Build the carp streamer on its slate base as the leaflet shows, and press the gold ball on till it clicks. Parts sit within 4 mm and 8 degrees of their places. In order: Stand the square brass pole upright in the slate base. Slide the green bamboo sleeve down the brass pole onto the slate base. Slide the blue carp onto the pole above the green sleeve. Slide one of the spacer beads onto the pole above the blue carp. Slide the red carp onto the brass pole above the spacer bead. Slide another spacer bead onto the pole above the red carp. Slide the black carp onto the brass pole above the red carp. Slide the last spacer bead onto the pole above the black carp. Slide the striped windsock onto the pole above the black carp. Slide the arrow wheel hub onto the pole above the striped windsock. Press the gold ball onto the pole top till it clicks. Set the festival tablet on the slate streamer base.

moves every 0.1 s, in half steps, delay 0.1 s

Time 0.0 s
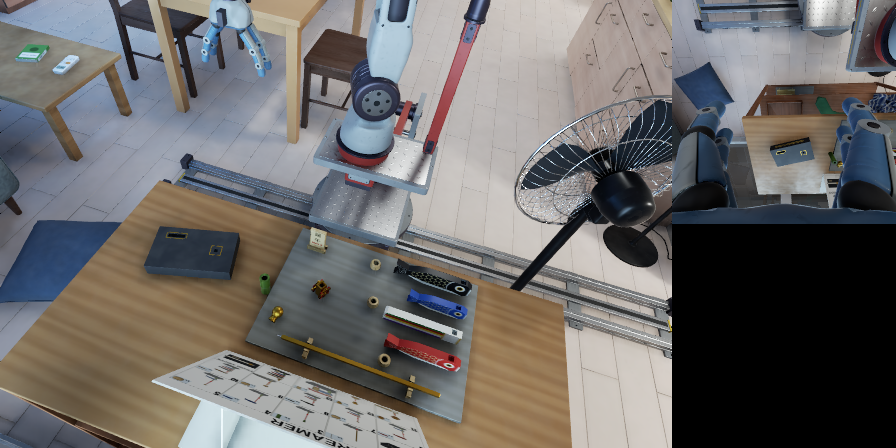C551 R449625482500600500595500470126t518426647i518574647m482574647r482426647e539534485

hold
B500497500
B500488500
B500475500
B500462501
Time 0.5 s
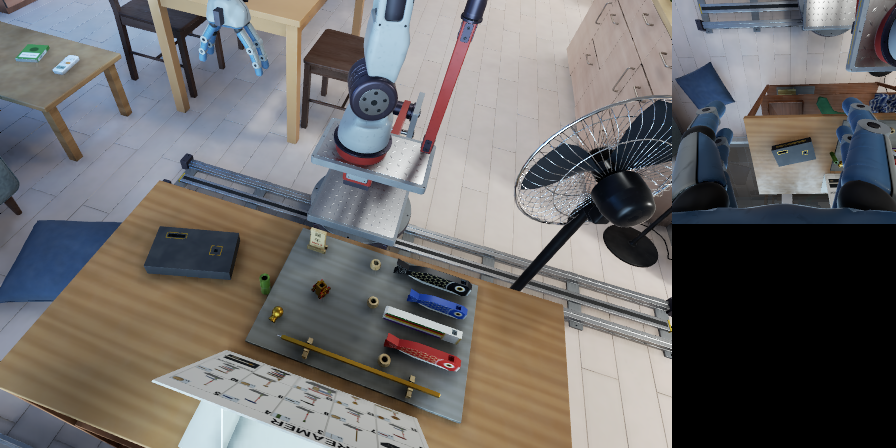C551 R445625483500600500595500470126t518426647i518574647m482574647r482426647e534534487

B500453501
B500445501
B500440501
B500437501
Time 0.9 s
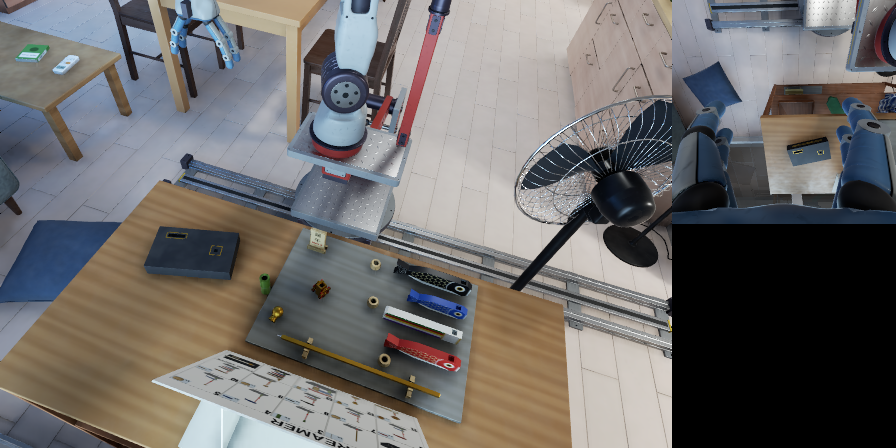C551 R423625490500600500596500471126t518426647i518574647m482574647r482426647e513534494

B500436501
B500438501
B499443501
B499450500
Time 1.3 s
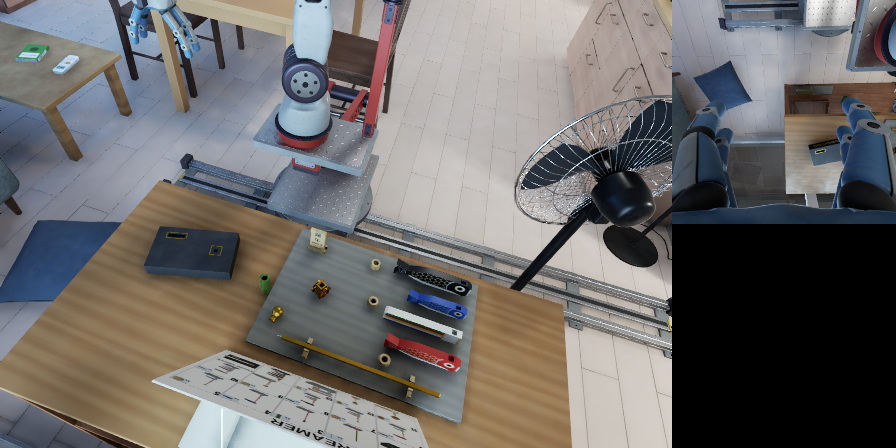C551 R400625497500600500596500471126t518426647i518574647m482574647r482426647e493534500

B500459500
B500470500
B500481501
hold
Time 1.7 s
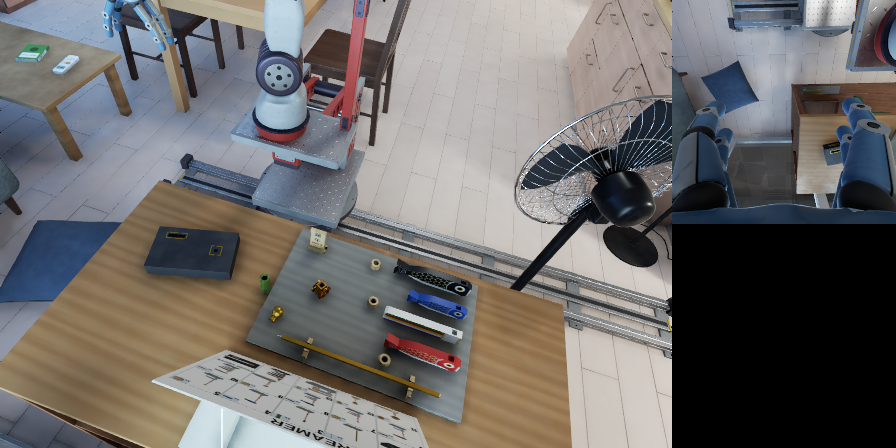C551 R384625502500600500596500471126t518426647i518574647m482574647r482426647e475534506

hold
hold
hold
hold
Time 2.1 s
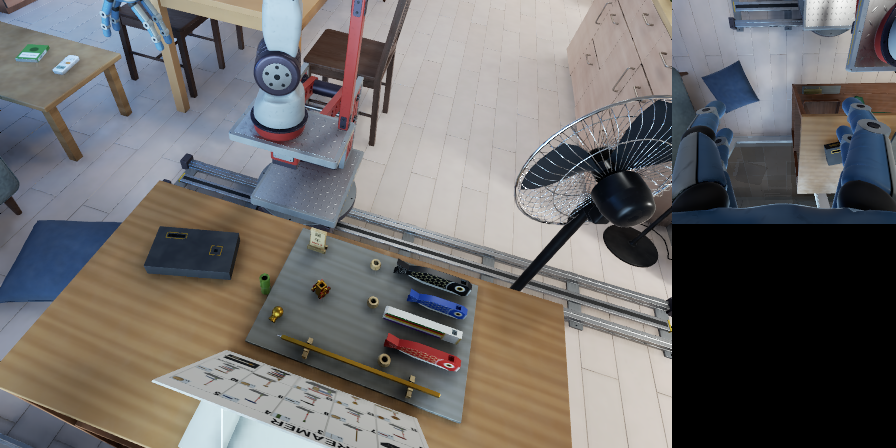C551 R384625502500600500596500471126t518426647i518574647m482574647r482426647e474534506

R515506483500496500500t500502500i500498500m500498500r500502500
R533512459500490500500t500505500i500495500m500495500r500505500
R551518439500486500500t500508500i500492500m500492500r500508500
R562524426500482500500t500510500i500490500m500490500r500510500
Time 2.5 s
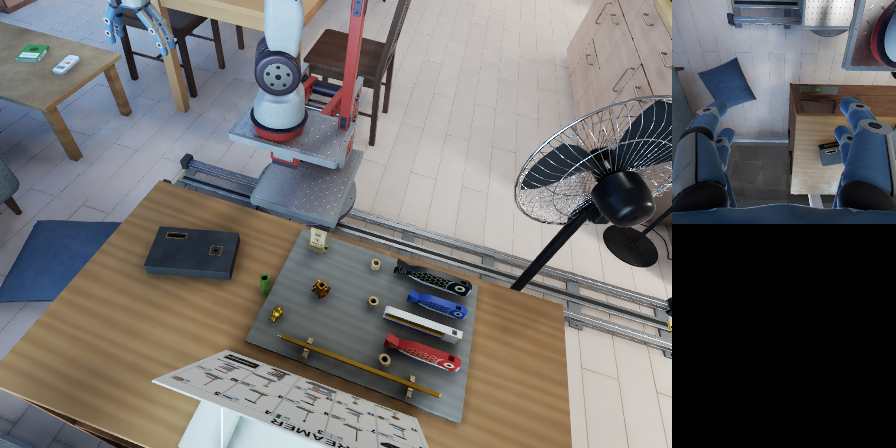C551 R390628494500600500597500477121t518431647i518568647m482568647r482432647e478534507

R569526419497480499500t500510500i500490500m500490500r500510500
R570526417497480499500t500508500i500490500m500490500r500511500
R572528416499480498500t500506500i500489500m500489500r500511500
R572528416499480498500t500505500i500489500m500489500r500511500
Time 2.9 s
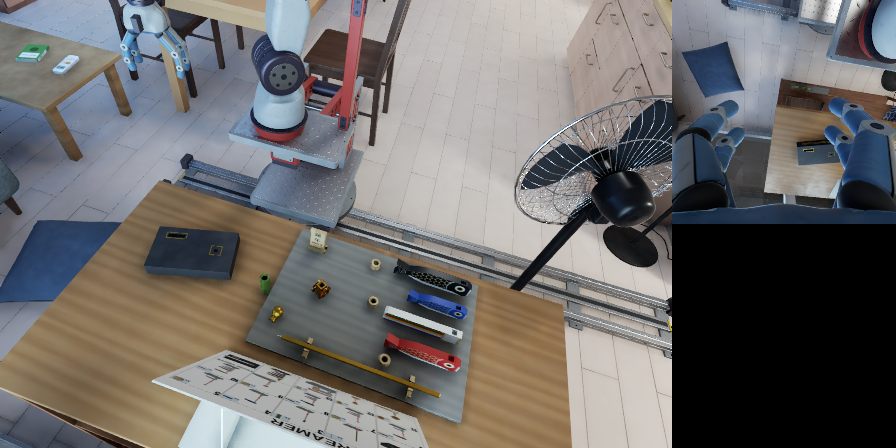C551 R403633478500600500600500490099t518442647i518557647m482557647r482443647e484535511

R572526416497480499500t500506500i500489500m500489500r500511500
R570526417496480498500t500507500i500489500m500489500r500511500
R570528417496480498500t500508500i500489500m500489500r500511500
R572528416496480498500t500508500i500489500m500489500r500511500
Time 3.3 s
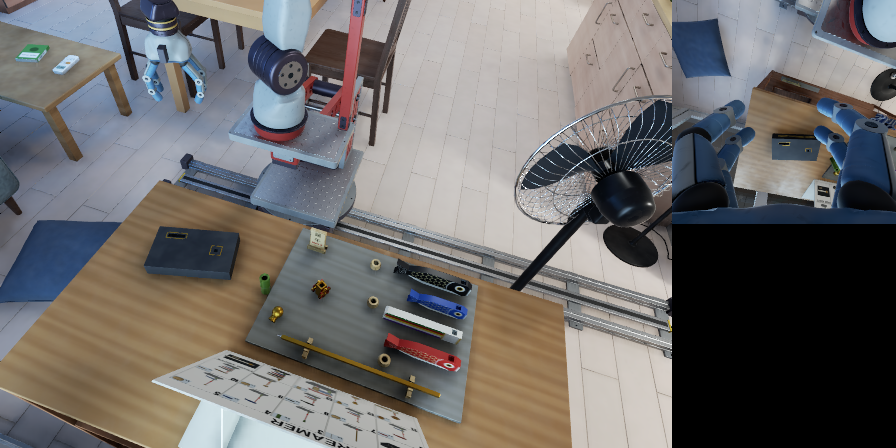C551 R419639460500600500600500505077t518450647i518544647m482544647r482457647e484535516

R572528416499480498500t500508500i500489500m500489500r500511500
R570526414499480498500t500508500i500488500m500488500r500512500
R570526414496480498500t500509500i500488500m500488500r500512500
R570528414496480498500t500510500i500488500m500488500r500512500
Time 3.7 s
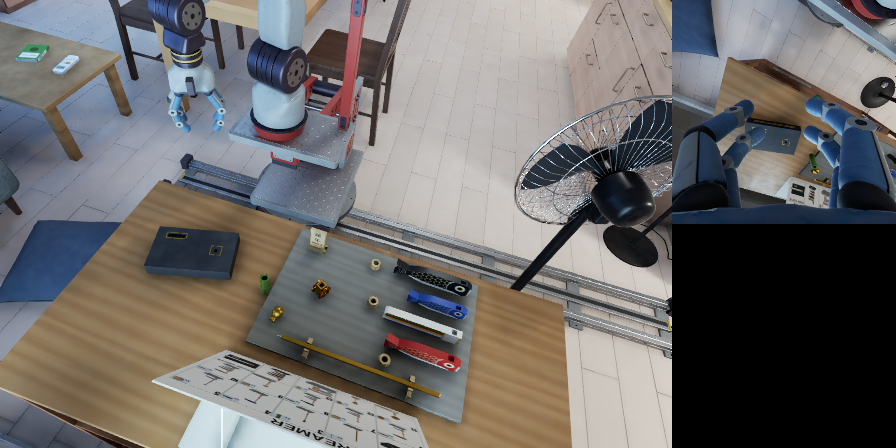C551 R435645442500600500598500520054t518460647i518530647m482530647r482470647e477534513

R570528414496480498500t500510500i500494500m500494500r500506500
R570528414498480497500t500511499i500495499m500495499r500504499
R570526414498480497500t500511499
R570528414497478499500t500506500
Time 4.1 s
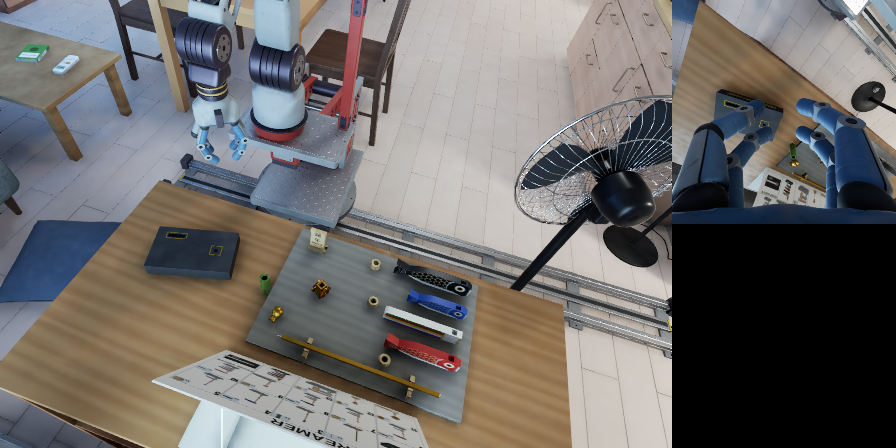C551 R452651421502600499593499537029t518475646i518521646m482521646r482479646e470534497

R570528414497478499500t500504500i500499500m500499500r500501500
R569528412499480498500i500496499m500496499r500504499
R570528414498480497500t500506498i500489497m500489497r500511497
R570528414498480497500t500501500i500499500m500499500r500501500
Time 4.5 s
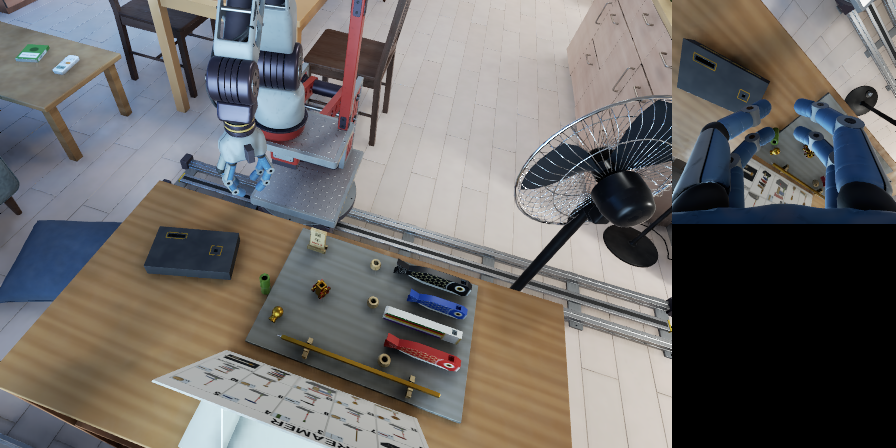C551 R466657406502600499587499549023t518479646i518518646m482518646r482482646e470536483

R569528412497480499500i500504501m500504501r500496501
R569528412497480499500r500494502
R570526414499480498500
R570528414499480498500
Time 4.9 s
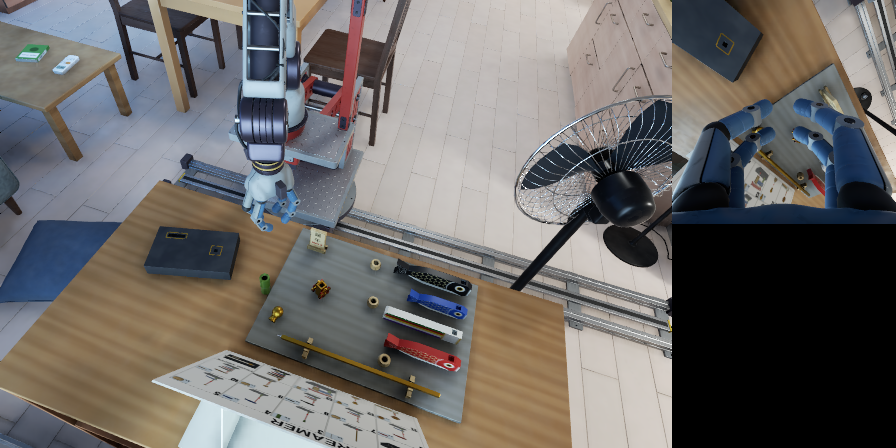C551 R483663385502600499577499563023t518480646i518519646m482519646r482480646e476544461

R572528416497480499500
R572528416496480498500
R570528414498480497500
R569528415499480498500
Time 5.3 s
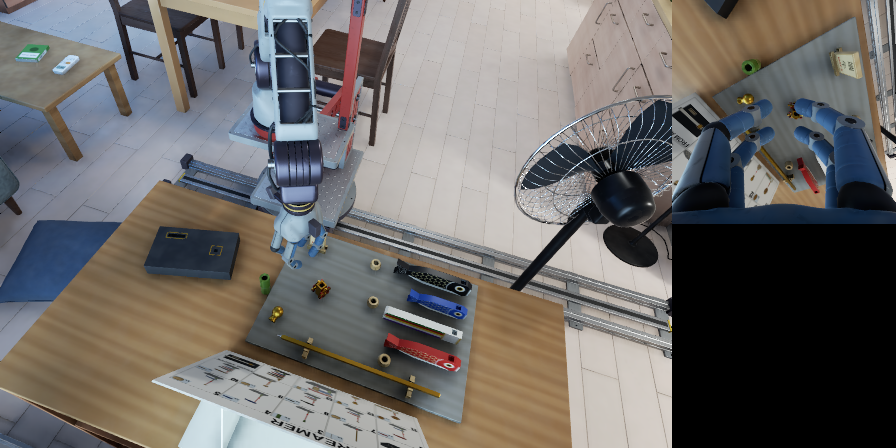C551 R497668369503600498568499573024t518480646i518520646m482520646r482480647e481551449

R570528417499480498500
R570528417497480499500
R569528415497480499500
R572528416497480499500
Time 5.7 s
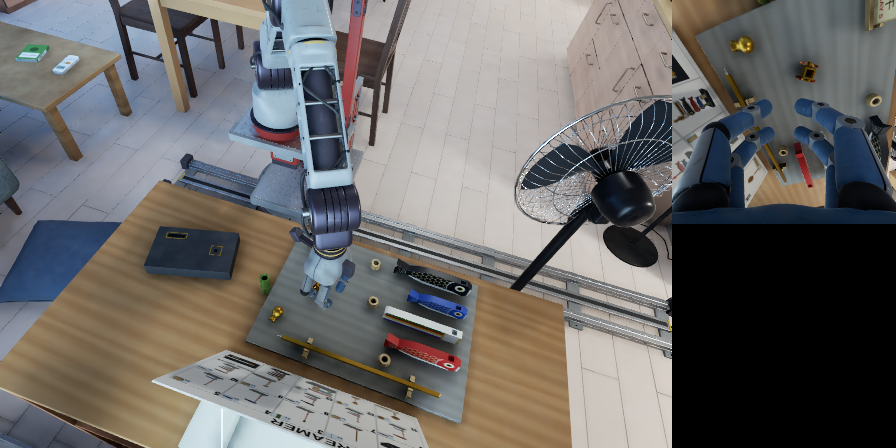C551 R515675348504600498554499584024t518480646i518520646m482520646r482480647e491569430

R572528416499480498500
R572528416499480498500
R567528416497480499500
R564526423497482499500
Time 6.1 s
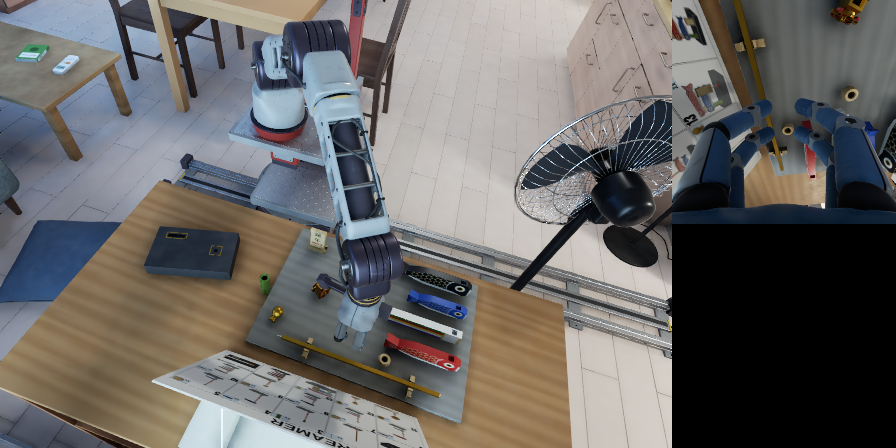C551 R528680332504600499543499590024t518480646i518520646m482520646r482480647e498584420

R553520435499484498500
R541516450499488498500
R525508469497494499500
R510504486
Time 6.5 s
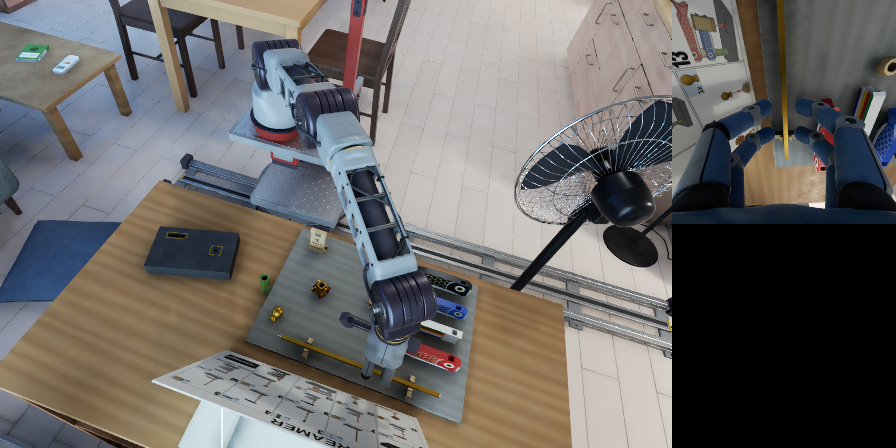C551 R539685320505600499533499594024t518480646i518520646m482520646r482480647e505610409

R502498496
R502500499
hold
hold
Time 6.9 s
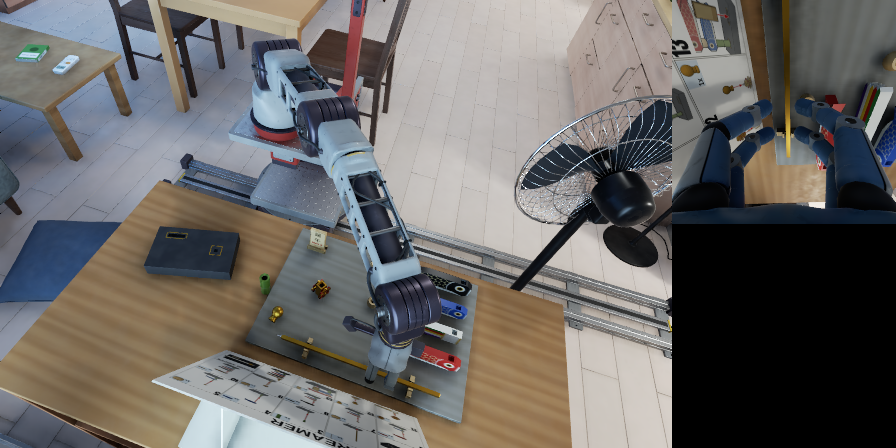C551 R540685319505600498533500595024t518480646i518520646m482520646r482480647e506614409

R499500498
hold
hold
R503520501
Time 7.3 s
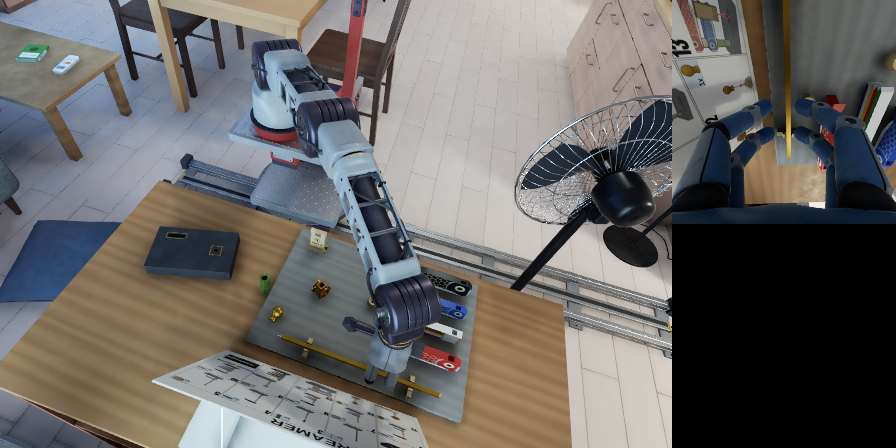C551 R540685319505600498533500595024t518480646i518520646m482520646r482480647e506615408

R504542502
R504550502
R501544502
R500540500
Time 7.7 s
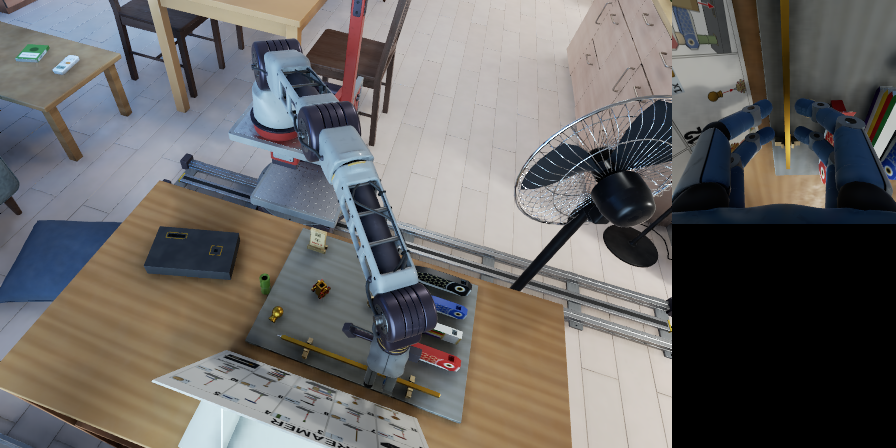C551 R540694319505600498533500595024t518480646i518520646m482520646r482480647e506618408

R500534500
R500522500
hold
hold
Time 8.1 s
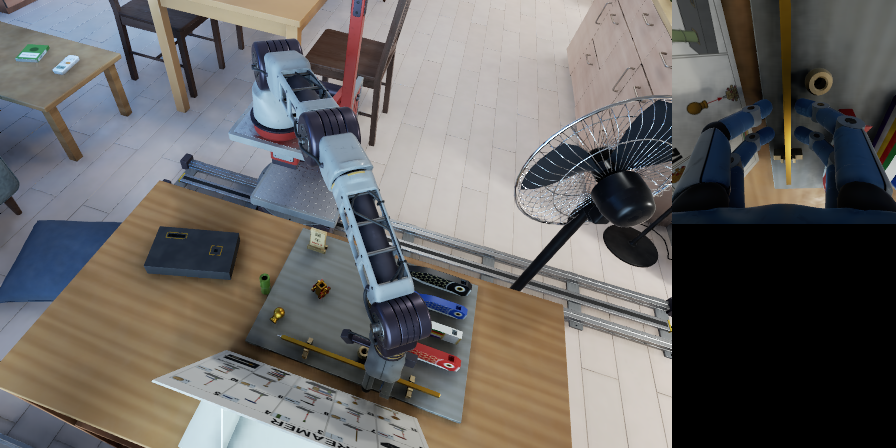C551 R540699319505600498533500595024t518480646i518520646m482520646r482480647e506620408

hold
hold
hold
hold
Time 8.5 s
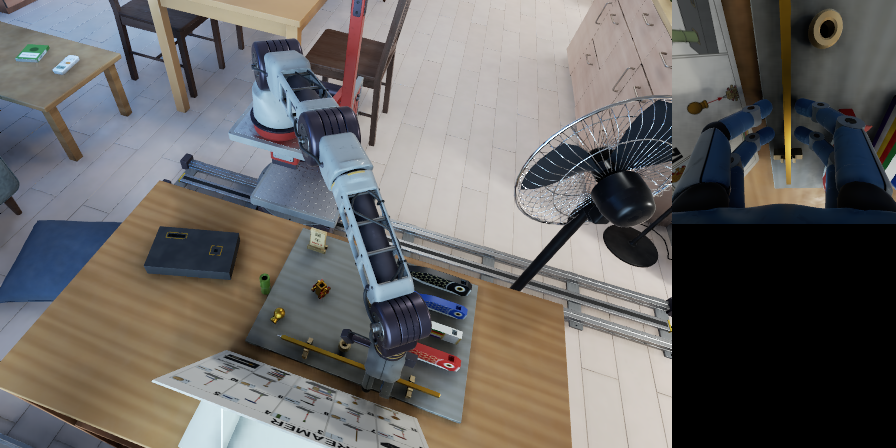C551 R540699319505600498533500595024t518480646i518520646m482520646r482480647e506620408

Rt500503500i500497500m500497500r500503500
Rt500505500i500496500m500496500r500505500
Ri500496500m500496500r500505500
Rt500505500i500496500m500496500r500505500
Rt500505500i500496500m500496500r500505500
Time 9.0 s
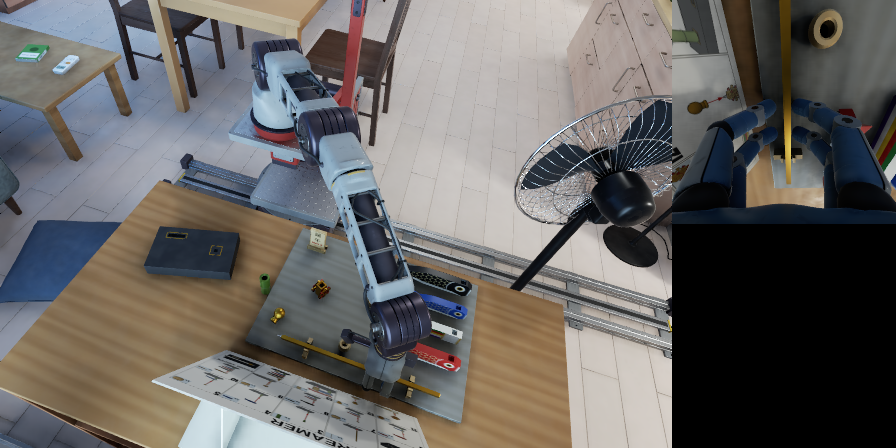C551 R540699319505600498533500595016t518485646i518516646m482516646r482485647e506619408

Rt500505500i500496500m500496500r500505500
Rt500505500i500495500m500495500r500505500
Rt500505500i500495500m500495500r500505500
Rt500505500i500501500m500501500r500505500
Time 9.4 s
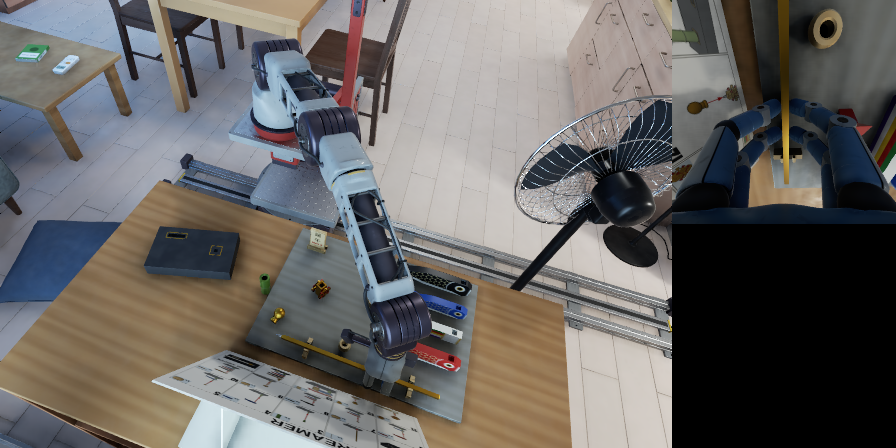C551 R540699319505600498533500595006t518491647i518513647m482513647r482490647e506619408

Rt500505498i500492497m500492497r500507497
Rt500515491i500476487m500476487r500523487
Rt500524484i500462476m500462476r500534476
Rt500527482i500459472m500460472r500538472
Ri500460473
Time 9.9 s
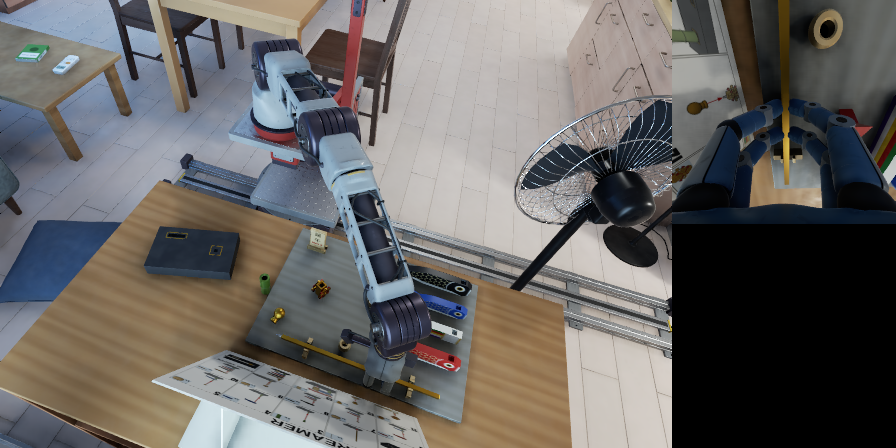C551 R540699319505600498533500595002t518493646i518511646m482511646r482493646e506620408

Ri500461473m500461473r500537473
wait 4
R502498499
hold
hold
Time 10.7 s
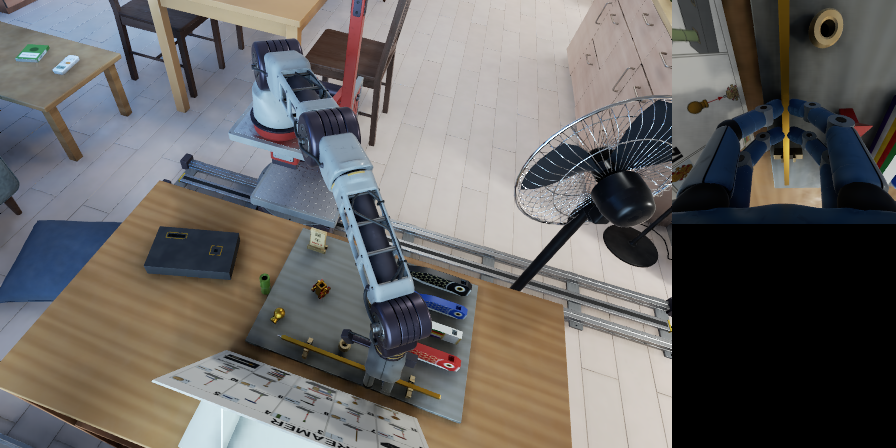C551 R541699319505600498533500595001t518494645i518511646m482511646r482493646e506620408

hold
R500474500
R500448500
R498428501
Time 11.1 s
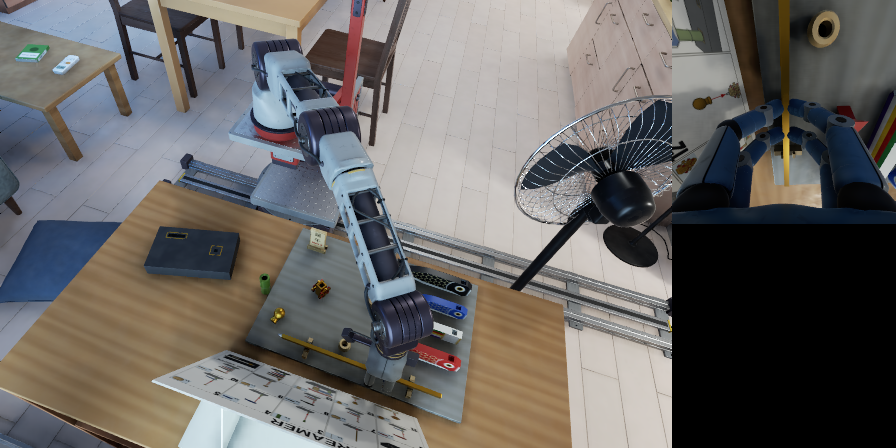C551 R541693319505600498533500595001t518494645i518511646m482511646r482493646e506617408

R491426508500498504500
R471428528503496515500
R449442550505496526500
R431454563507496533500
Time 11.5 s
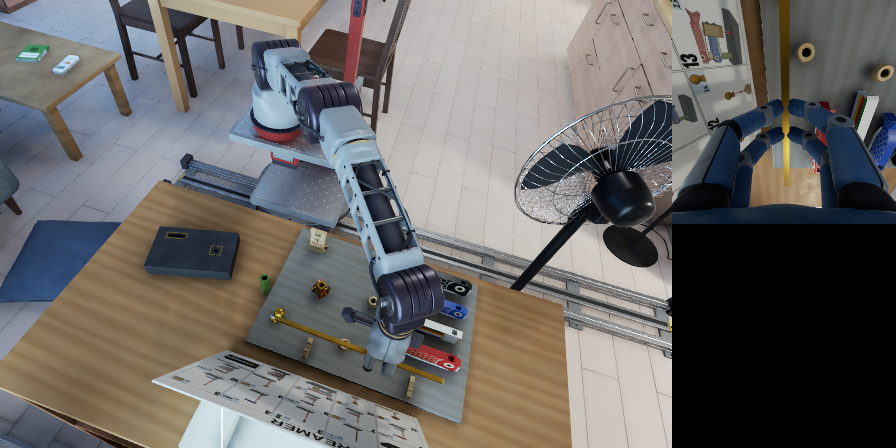C551 R536680323498600499531501595001t518494645i518511646m482511646r482493646e506608411

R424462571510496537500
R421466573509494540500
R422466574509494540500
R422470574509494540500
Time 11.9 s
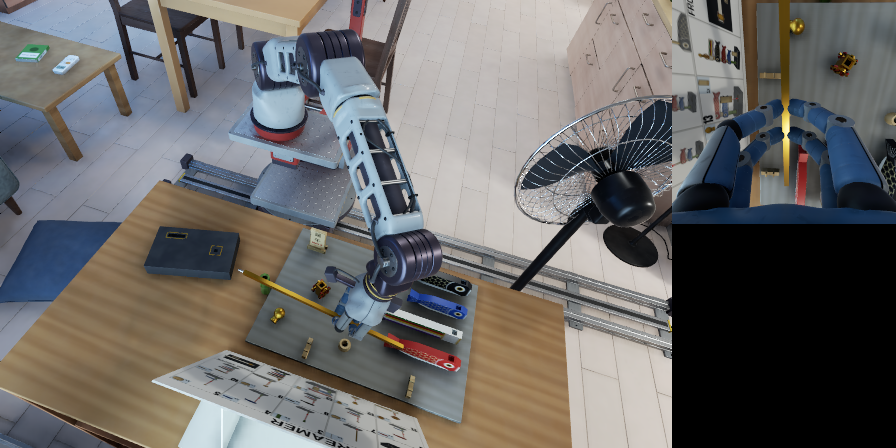C551 R519672338472596504526504596001t518494645i518511646m482511646r482493646e504588419

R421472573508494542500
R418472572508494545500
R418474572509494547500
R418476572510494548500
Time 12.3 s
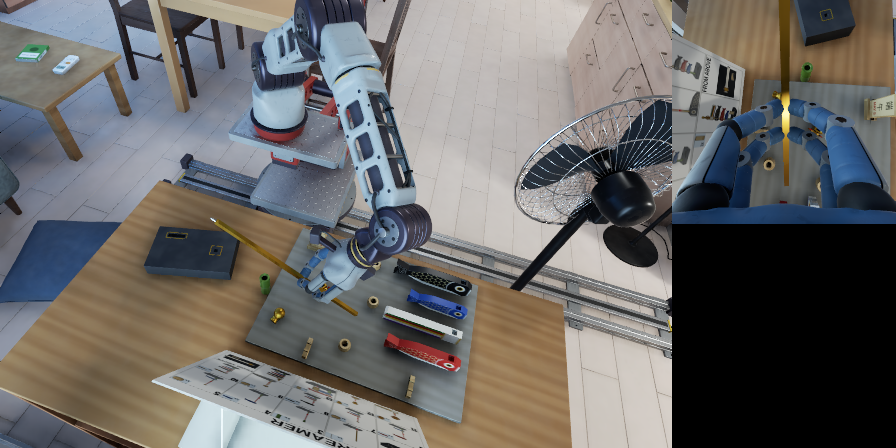C551 R500666354444582506521506598001t518494645i518511646m482511646r482493646e503575428

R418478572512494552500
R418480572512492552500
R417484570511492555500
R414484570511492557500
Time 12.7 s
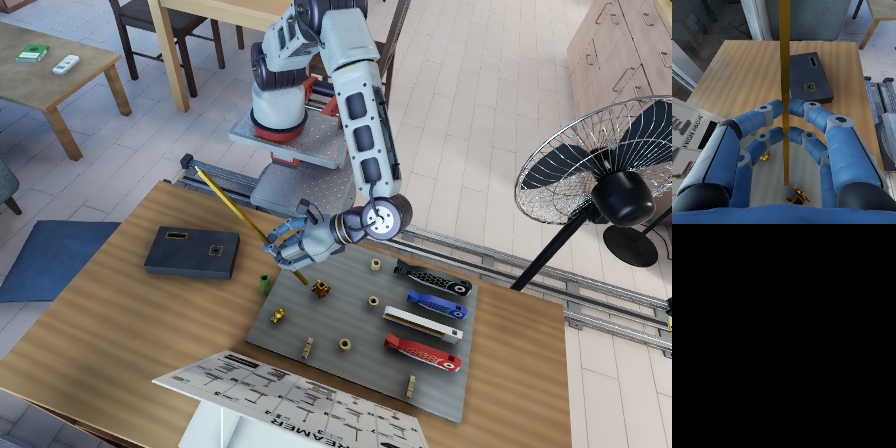C551 R479660371415552508512505599001t518494645i518511646m482511646r482493646e503568434

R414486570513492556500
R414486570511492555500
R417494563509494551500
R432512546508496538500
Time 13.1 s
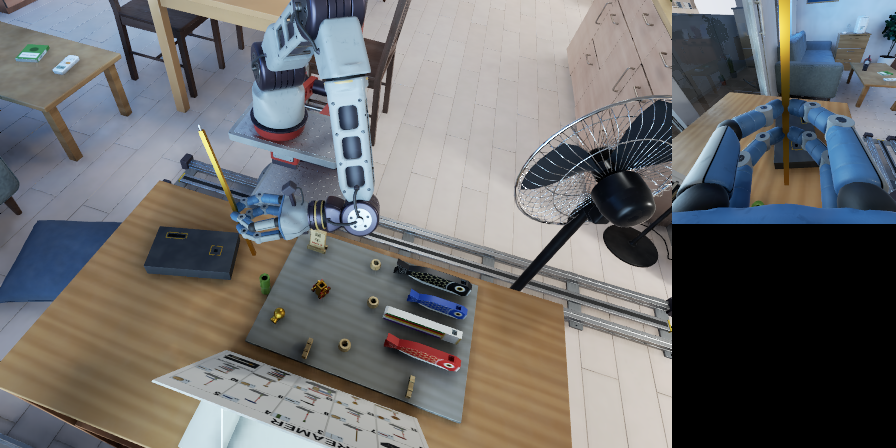C551 R462656384402519505506501600001t518494645i518511646m482511646r482493646e502569433

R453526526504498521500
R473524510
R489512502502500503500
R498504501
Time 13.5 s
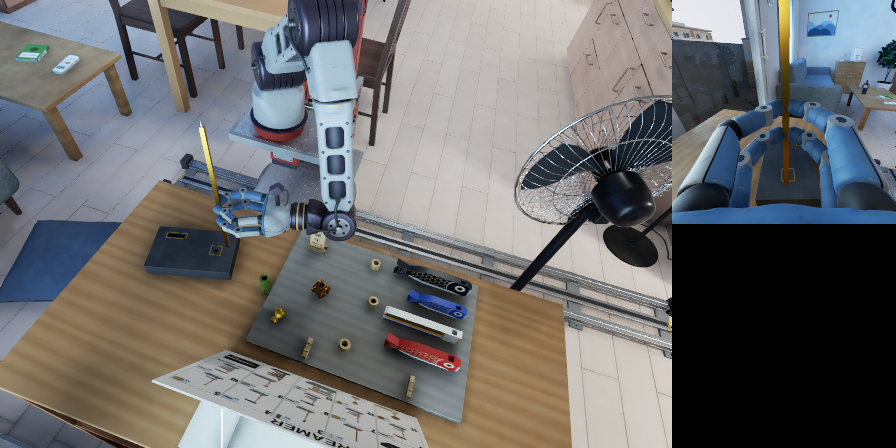C551 R453660389400504504504499600001t518494645i518511646m482511646r482493646e500574428

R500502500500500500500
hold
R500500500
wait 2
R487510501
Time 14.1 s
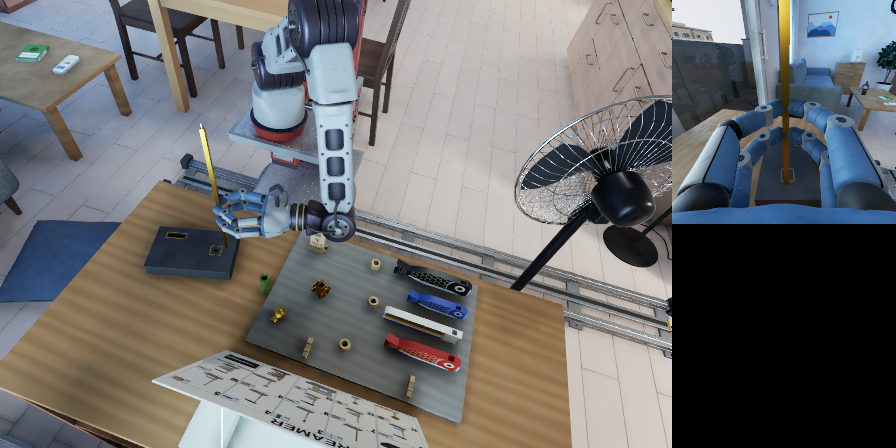C551 R453660389400504504504499600001t518494645i518511646m482511646r482493646e500574428

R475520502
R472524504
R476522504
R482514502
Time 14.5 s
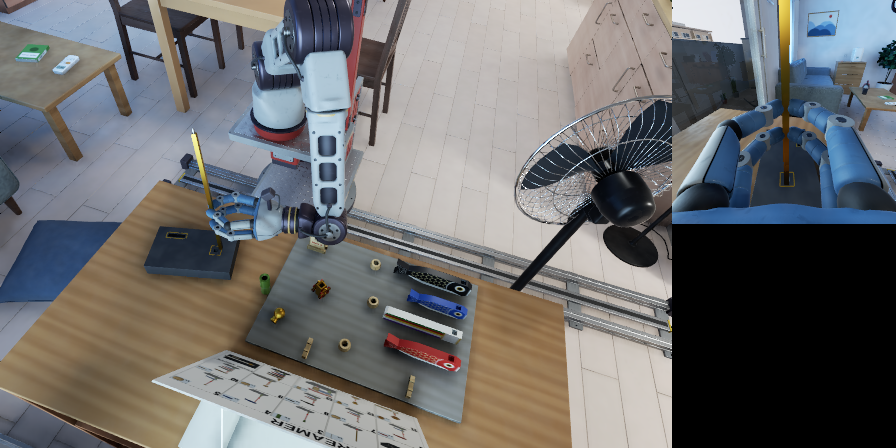C551 R448664389400504504504499600001t518494645i518511646m482511646r482493646e498576425

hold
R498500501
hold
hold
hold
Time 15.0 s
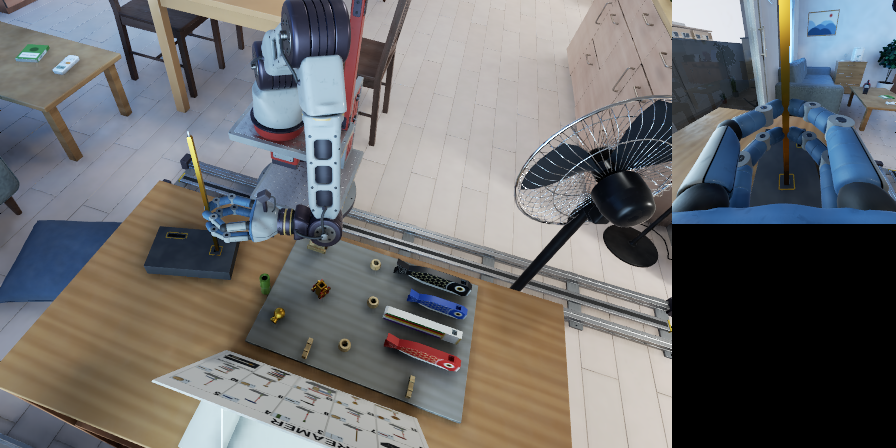C551 R446666390400504504504499600001t518494645i518511646m482511646r482493646e497577424

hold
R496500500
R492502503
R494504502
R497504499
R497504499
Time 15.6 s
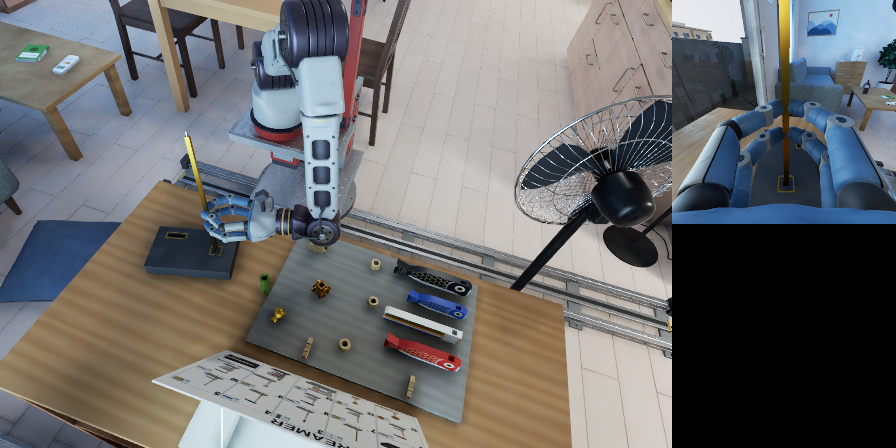C551 R445667390400504504504499600001t518494645i518511646m482511646r482493646e496578424

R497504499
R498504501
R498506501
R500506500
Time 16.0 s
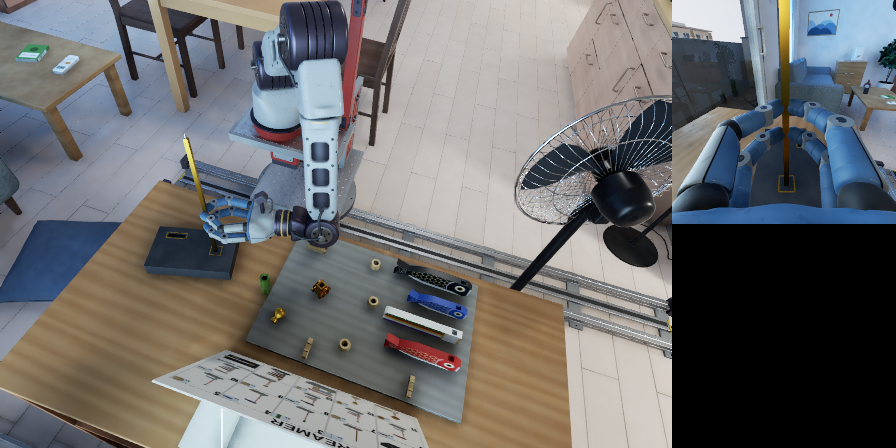C551 R444667390400504504504499600001t518494645i518511646m482511646r482493646e496578423

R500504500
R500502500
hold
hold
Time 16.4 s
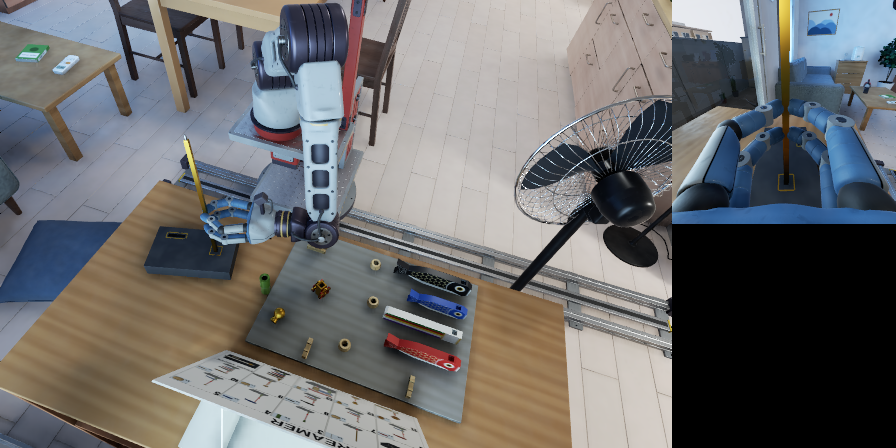C551 R444668390400504504504499600001t518494645i518511646m482510646r482493646e496579423

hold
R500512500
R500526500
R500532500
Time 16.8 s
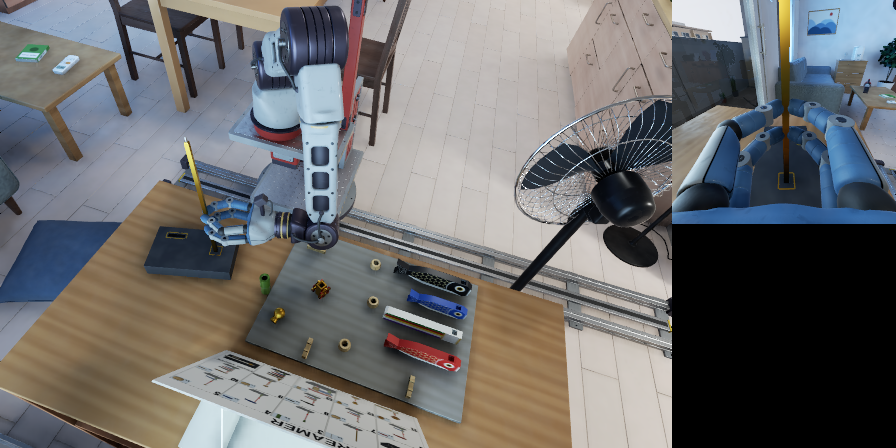C551 R444670390400504504504499600001t518494645i518511646m482510646r482493646e497580422

R500526500
R500516500
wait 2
Rt500514493i500478489m500478489r500521489
Rt499500500i500499500m500499500r500501500
Rt500499500i500501500m500501500r500499500
hold
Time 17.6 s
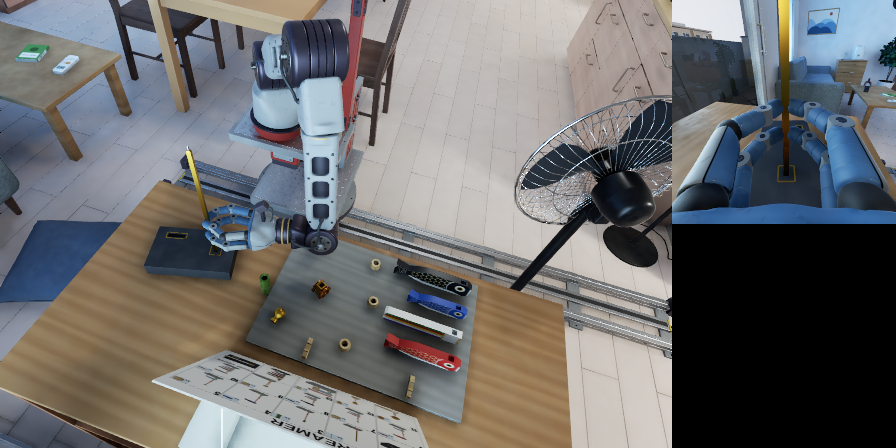C551 R445674390400504504504499600003t519493646i518511646m482511646r482492646e497584420

Rt500500499i500500499r500500499
Rt500499499m500500499
Rt500495500i500504500m500504500r500496500
Rt500489500i500509500m500509500r500489500
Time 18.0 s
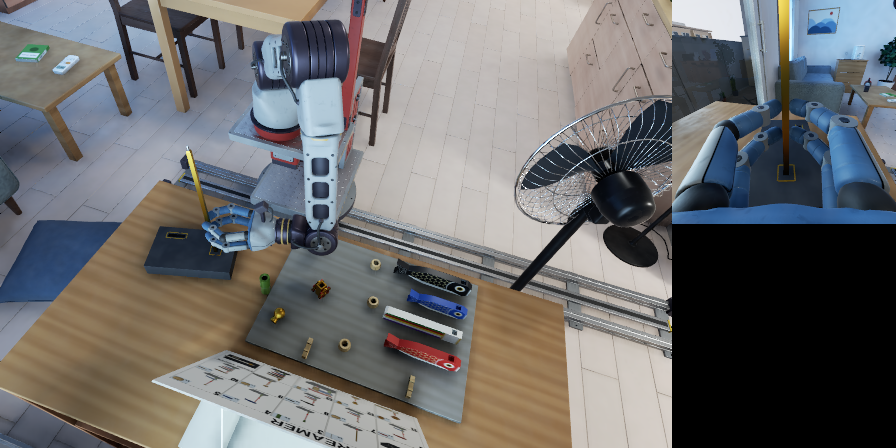C551 R444675390400504504504499600007t519490645i518513646m482513646r482490646e497584419

Rt500489501i500510500m500510500r500487500
Ri500506500m500506500r500492500
Rt500498501i500501501m500501501
hold
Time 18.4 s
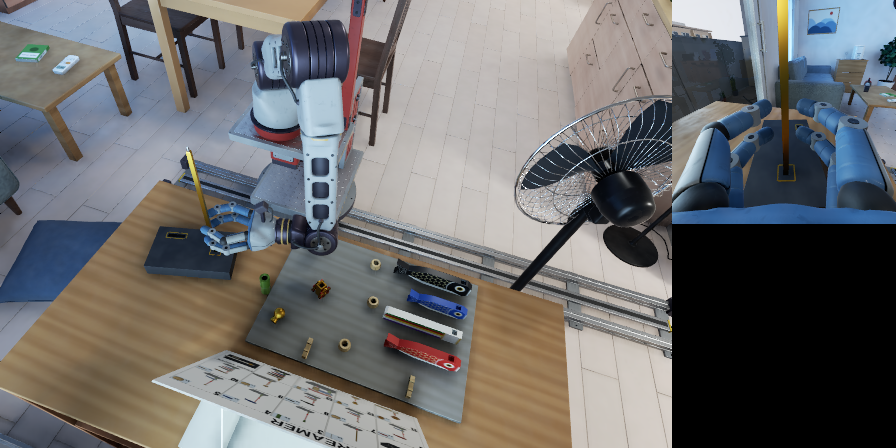C551 R444675390400504504504499600027t519479646i518522646m482522646r482479646e497584419

hold
Ri500499500
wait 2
R519496500t500497500i500503500m500503500r500497501
R540494496501500497500t500494500i500506500m500506500r500494501
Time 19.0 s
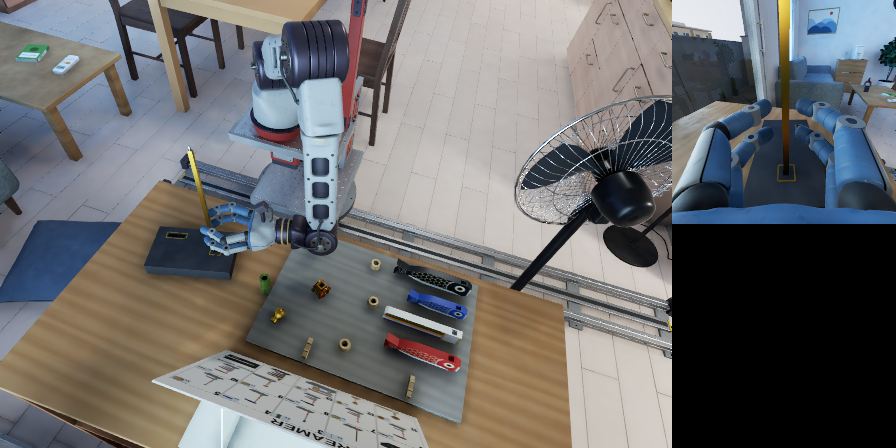C551 R445675390400504504504499600026t519479647i518521647m482521647r482479646e498584420

R558494484501496490500
R567498471501490480500r500496500
R573504458502484470500
R573512448502480463500
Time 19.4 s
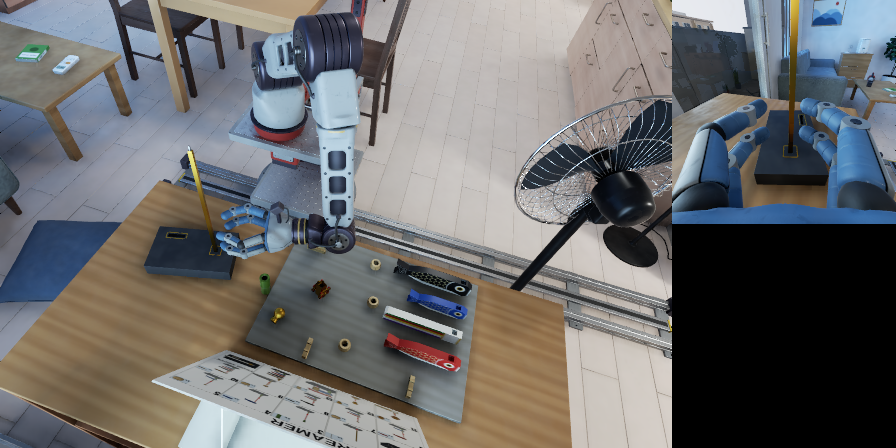C551 R456674386401512500500498600037t519474647i518527647m482526647r482474647e504581423

R570514443503480460500
R565514446504480462500
R553510456501482468500
R539508468501488476500
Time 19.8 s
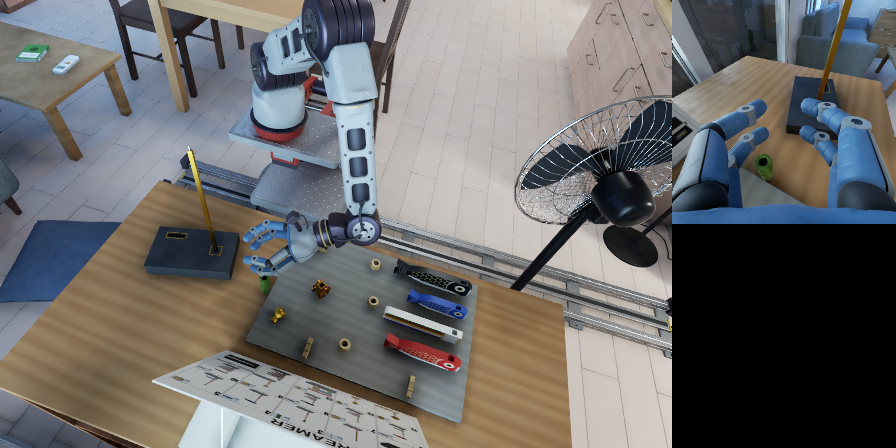C551 R473678373410541486483498599038t519473647i518527647m482527647r482473647e507574431

R523506480500494486500
R511502491500496493500
R502500496
hold
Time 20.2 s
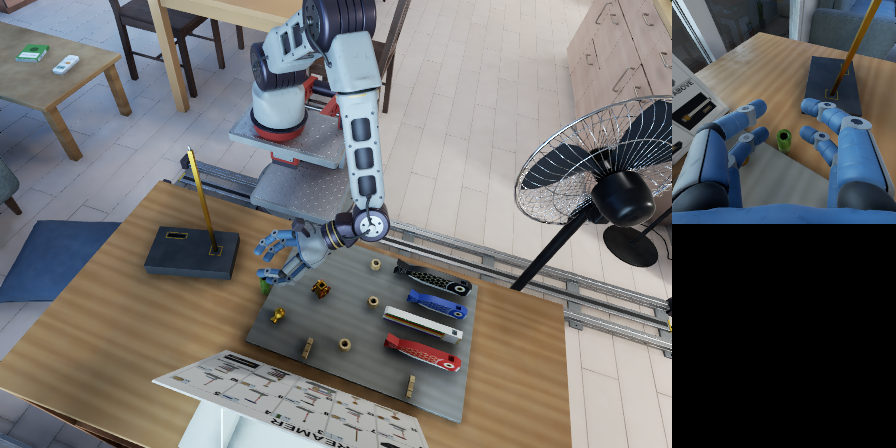C551 R478679369415549482479500598038t519473647i518527647m482527647r482473647e507573432

hold
R500500500
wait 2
R496518500
R491538501
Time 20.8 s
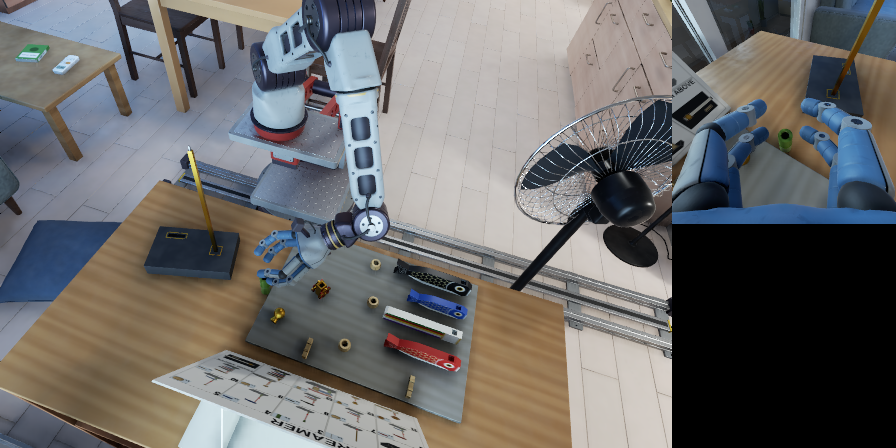C551 R478680369415550481479500598038t519473647i518527647m482527647r482473647e507573432

R488544500
R489540498
R489538498
R492534498
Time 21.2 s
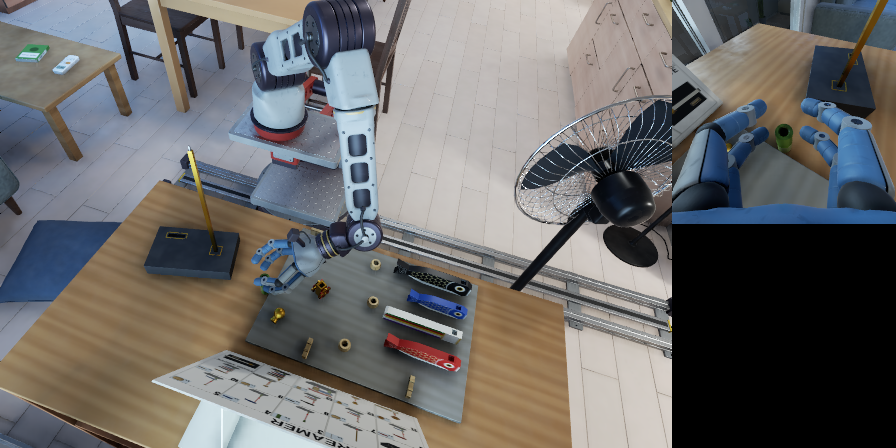C551 R475690369415550482479500598038t519473647i518527647m482527647r482473647e507579426

R496520500
hold
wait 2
Rm500497501r500503501
Rm500493499r500507499
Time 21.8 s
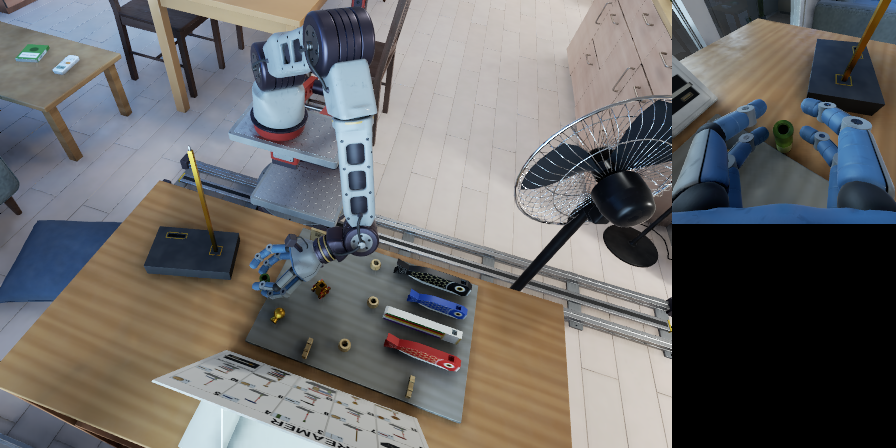C551 R474692369415550482479500598038t519473647i518527647m482527647r482473647e507581425

hold
Rm500493498r500507498
Rm500493498r500507498
Rm500493498r500507498
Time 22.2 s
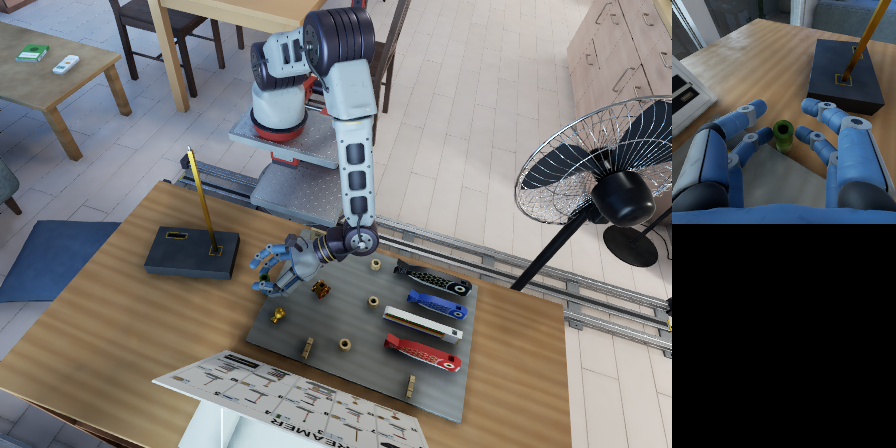C551 R474692369415550482479500598038t519473647i518527647m482520646r482480646e507581425

Rm500493498r500507498
hold
hold
R500476500
